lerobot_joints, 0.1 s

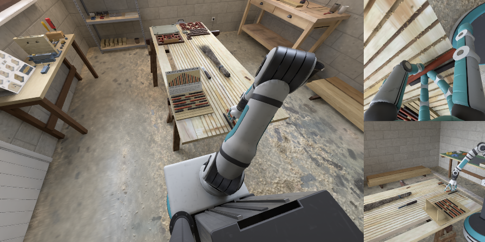R joints 45 32 115 6 27 -139, 421 -343 781, 10 -4 -99, 2 100 -3, 11, tips 0 -14 146, 100 -33 140, 9 11 145, -7 11 146, -89 -29 145. Torso joints 604. Base. Head -15 56. Camera 10 166 1538, 54 -14 -83, -26 -97 0
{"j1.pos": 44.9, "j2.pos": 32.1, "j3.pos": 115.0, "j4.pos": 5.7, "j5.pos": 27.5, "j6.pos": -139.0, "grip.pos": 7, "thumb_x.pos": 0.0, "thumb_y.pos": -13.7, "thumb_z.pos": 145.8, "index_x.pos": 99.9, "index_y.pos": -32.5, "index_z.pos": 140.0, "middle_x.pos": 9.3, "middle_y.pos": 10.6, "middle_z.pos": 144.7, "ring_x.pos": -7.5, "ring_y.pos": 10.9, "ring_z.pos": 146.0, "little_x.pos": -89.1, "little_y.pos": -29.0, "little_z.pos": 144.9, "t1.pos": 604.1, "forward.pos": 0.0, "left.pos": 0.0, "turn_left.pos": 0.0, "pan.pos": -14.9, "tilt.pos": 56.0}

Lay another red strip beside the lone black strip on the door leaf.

{"j1.pos": 44.7, "j2.pos": 32.5, "j3.pos": 114.9, "j4.pos": 5.6, "j5.pos": 27.2, "j6.pos": -138.6, "grip.pos": 0, "thumb_x.pos": 0.0, "thumb_y.pos": -5.5, "thumb_z.pos": 141.3, "index_x.pos": 99.5, "index_y.pos": -32.1, "index_z.pos": 140.7, "middle_x.pos": 10.0, "middle_y.pos": 4.8, "middle_z.pos": 142.5, "ring_x.pos": -7.2, "ring_y.pos": 2.9, "ring_z.pos": 142.6, "little_x.pos": -88.8, "little_y.pos": -28.8, "little_z.pos": 145.1, "t1.pos": 604.1, "forward.pos": 0.2, "left.pos": 0.1, "turn_left.pos": 0.0, "pan.pos": -14.7, "tilt.pos": 56.0}
